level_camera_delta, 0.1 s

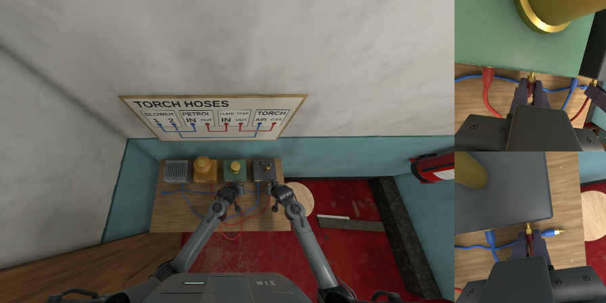R 248 898 128, 0 96 29, 100 0 2, 13. L 74 897 126, 35 89 30, 93 -38 1, 13. Base. Head 0 69. Camera 1757, 0 93 36, 100 0 0

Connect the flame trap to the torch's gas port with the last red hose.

R500499507500500500487 L500500507500500500487 B500500500
